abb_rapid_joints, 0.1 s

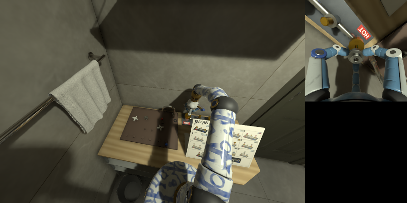R joints 16 60 22 65 -22 59 -98, 655 -44 115, 0 1 -100, -27 96 1, 34, tips 0 -26 132, 22 12 132, -21 12 132. Torso joints 526. Base. Camera 20 165 833, 70 13 -71, 18 -98 0
MoveAbsJ [16.0,60.4,22.5,64.5,-22.1,59.3,-98.4], vmax, fine, tool0;
g_MoveTo 34.4;
Set_thumb [0.0,-26.2,132.2];
Set_index [22.0,12.3,132.1];
Set_middle [-21.0,12.0,132.2];
Set_torso [526.0];
Set_base [0.0,0.0,0.0];

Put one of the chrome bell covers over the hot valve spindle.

MoveAbsJ [15.8,61.7,22.1,64.3,-22.3,58.2,-97.9], vmax, fine, tool0;
g_MoveTo 19.8;
Set_thumb [0.0,-24.0,131.2];
Set_index [18.0,10.2,130.3];
Set_middle [-17.7,10.1,130.7];
